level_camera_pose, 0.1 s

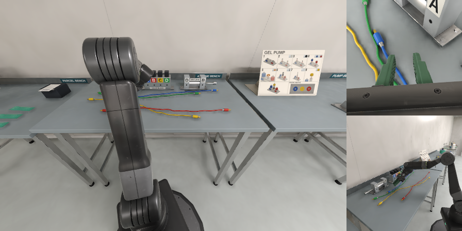R -299 368 728, -65 64 41, 53 0 84, 28. Base. Camera 416, 0 63 77, 100 0 0
R425592432435564541553500584028 B500500500

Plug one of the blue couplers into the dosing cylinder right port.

R422591436440564549563500577028
